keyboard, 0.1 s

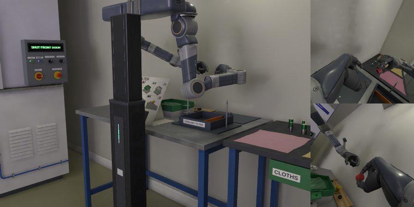R 363 139 1718, -31 53 79, 1 -83 56, 9, tips 16 30 124, 16 63 125, 6 45 63, -10 42 56, -22 42 51. L 303 116 1838, 29 51 -81, -95 24 -20, 26, tips 15 -19 124, 15 -75 125, 7 -44 74, -10 -40 66, -22 -39 60. Base. Camera 1270, 0 17 99, 100 1 0

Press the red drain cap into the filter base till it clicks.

R> a2 f5 s2 k3 e2 x9 L> a3 f5 w1 i3 e2 l1
